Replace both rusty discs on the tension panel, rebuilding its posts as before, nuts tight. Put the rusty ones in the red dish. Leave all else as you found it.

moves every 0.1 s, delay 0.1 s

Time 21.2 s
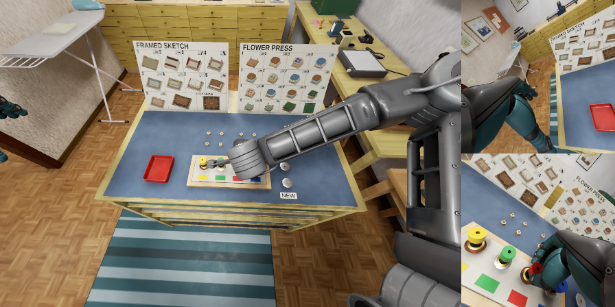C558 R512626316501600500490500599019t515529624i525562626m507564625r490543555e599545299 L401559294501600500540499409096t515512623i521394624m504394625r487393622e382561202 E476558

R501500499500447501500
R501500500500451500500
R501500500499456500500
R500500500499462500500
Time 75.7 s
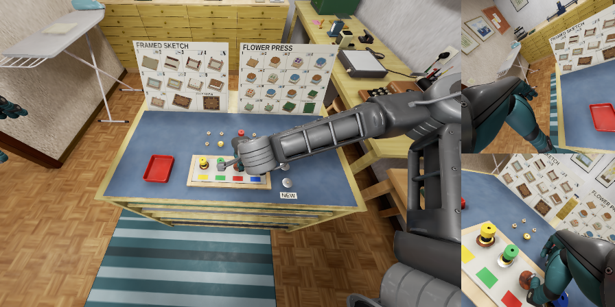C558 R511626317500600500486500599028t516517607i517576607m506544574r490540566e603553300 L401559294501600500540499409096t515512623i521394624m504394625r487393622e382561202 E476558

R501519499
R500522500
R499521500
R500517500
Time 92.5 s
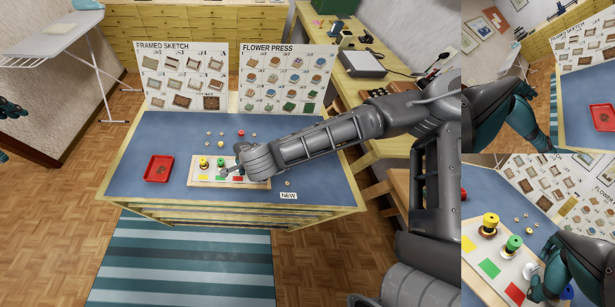C558 R513630316501600500485500599022t517521607i517573608m506544571r490541563e601551300 L401560294501600500540499409096t515512623i521394624m504394625r487393622e382561202 E476558

R498488503e500492497
R496493507m500500501
R491496516
R485500523
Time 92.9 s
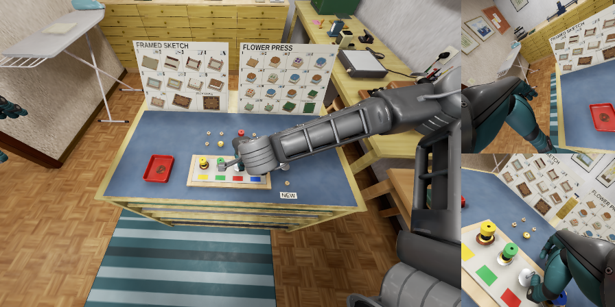C558 R511626318501600500485500599022t517521607i517573608m506544574r490540566e602548299 L401559294501600500540499409096t515512623i521394624m504394625r487393622e382561202 E476558

R480504531
R477507536
R476509539
R476511538e473505508
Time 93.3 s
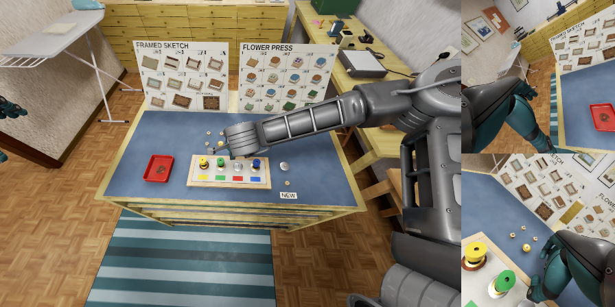C558 R503628332501600500486501599022t517521607i517573608m506544574r490540566e594549302 L401559294500600500540499409096t515512623i521394624m504394625r487393622e382561202 E476558

R479514534i499499500
R483516528
R489518519
R493519511
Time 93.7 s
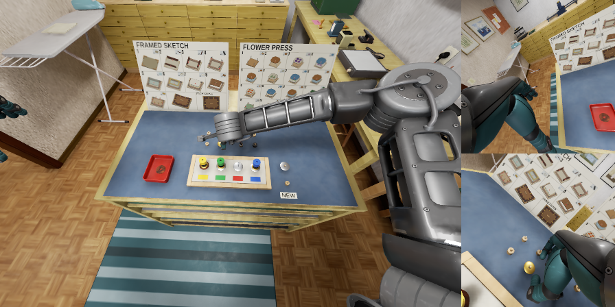C558 R495634345501600499485501599022t517521607i517572608m506544574r490540566e582553306 L401559294500600500540499409096t515512623i521394624m504394625r487393622e382561202 E476558

R497518505
R499515501
R500513500
R501510500
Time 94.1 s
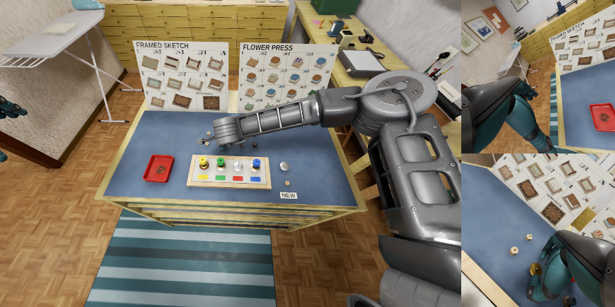C558 R494641347501600500485500599022t517521607i517572608m506544574r490540566e580557307 L401559294501600500540499409096t515512623i521394624m504394625r487393622e382561202 E476558

R500506500
hold
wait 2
Rt500505500i501495500
hold
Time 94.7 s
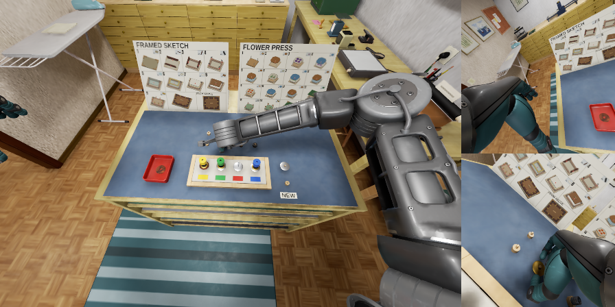C558 R494642347501600500486500599022t517521607i517572608m506544574r490540566e580557307 L401559294501600500540499409096t515512623i521394624m504394625r487393622e382561202 E476558

Ri501495500
Rt500503500i500495500
Ri500495500
Rt500498499i500499499
